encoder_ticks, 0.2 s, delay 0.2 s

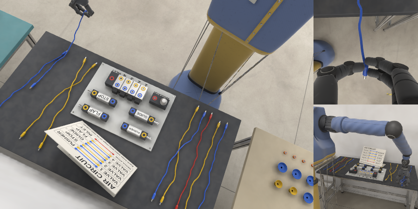R joints 71 99 -105 94 -57 0 170, 363 -871 112, -2 0 -100, 9 -100 0, 2, tips 0 -14 157, 15 6 161, -15 14 160. Torso joints 922. Base. Camera 972 -28 1251, -32 -11 -94, -57 82 10
2854,3171,853,3121,1402,2047,3982,2,0,-14,157,15,6,161,-15,14,160,922,0,0,2048

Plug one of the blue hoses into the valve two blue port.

2844,3188,849,3137,1414,2047,3979,0,0,1,148,15,-9,151,-15,-1,152,922,0,0,2048
